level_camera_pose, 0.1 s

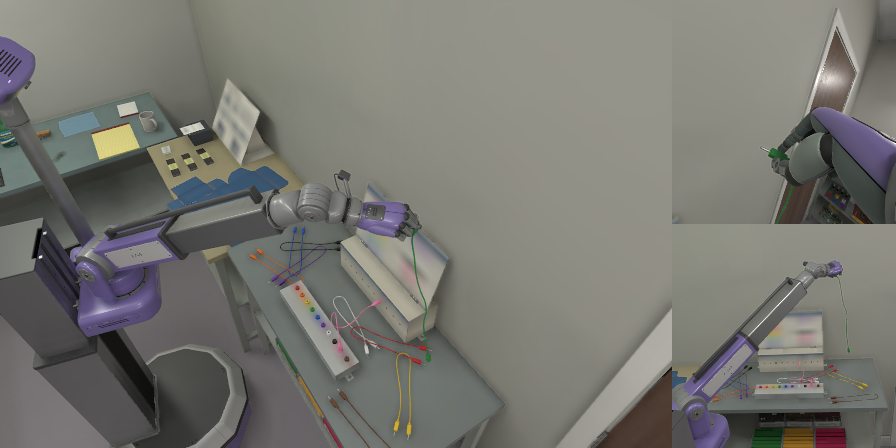R 150 722 724, 63 75 22, 75 -51 -42, 0, tips 15 38 122, 16 60 122, 7 33 70, -8 29 64, -17 31 56. Base. Camera 1392, -2 70 71, 100 3 0
R538680431563575522575449458000t500500500i500500500m500500500r500500500l500500500 B500500500

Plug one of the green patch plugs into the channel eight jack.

R538682431t501512496i502487496m500500501r499500499l500500501
